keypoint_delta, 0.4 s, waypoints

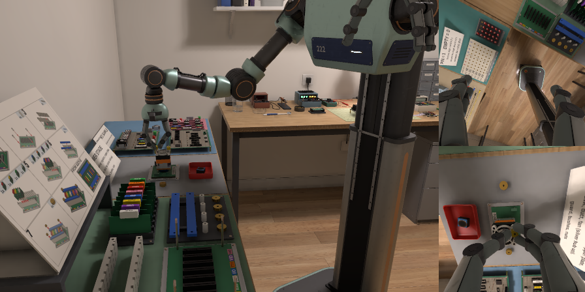R -217 406 1183, 0 100 0, -100 0 -10, 2, tips 0 -9 146, 12 10 147, -12 11 147. L 271 31 625, 0 100 0, -48 0 88, 126, tips 0 75 145, 12 -74 147, -12 -74 147. Base. Camera 526, 0 33 94, 100 0 0

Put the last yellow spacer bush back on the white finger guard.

R501509501495500499504500500t500504499i500498500m500496498 L500500500500500501500500501 B499499500
